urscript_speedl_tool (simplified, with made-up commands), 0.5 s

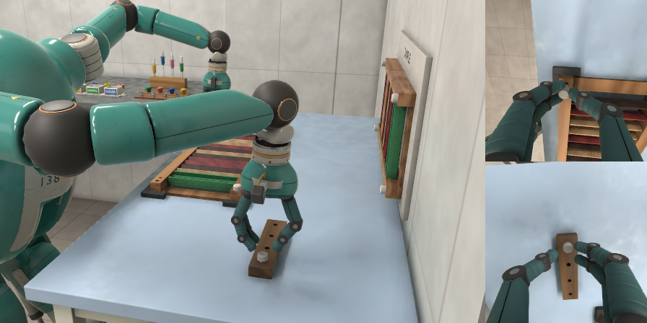R 42 397 676, -3 100 0, -97 -3 24, 24, tips 0 -21 146, 12 20 146, -12 20 147. L -85 391 1450, -6 100 1, 97 6 -23, 5, tips 0 11 144, 12 -9 146, -12 -12 147. Base. Camera 458, 0 35 94, 100 -1 0

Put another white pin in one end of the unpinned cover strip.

right: speedl(in_tool([-0.001, -0.002, 0.041, -0.01, -0.02, 0.00]), a=5)
right: rq_move(206)
right: set_thumb([0.000, 0.000, 0.000])
right: set_index([0.000, 0.000, 0.000])
right: set_middle([0.000, 0.000, 0.000])
left: speedl(in_tool([0.002, 0.002, 0.022, -0.01, -0.02, 0.02]), a=5)
left: rq_move(255)
left: set_thumb([0.000, 0.002, 0.002])
left: set_index([0.000, 0.000, 0.000])
left: set_middle([0.000, 0.000, 0.000])
set_base([0.000, 0.000, 0.000])
